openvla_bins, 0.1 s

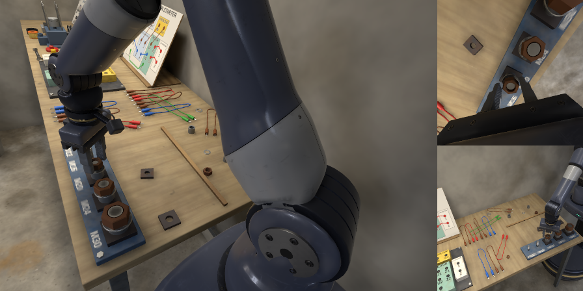R -296 39 570, -15 79 59, -18 57 -80, 40. Base. Camera 483, 15 -79 -59

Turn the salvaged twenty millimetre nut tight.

128 128 128 135 96 104 93 128 128 128
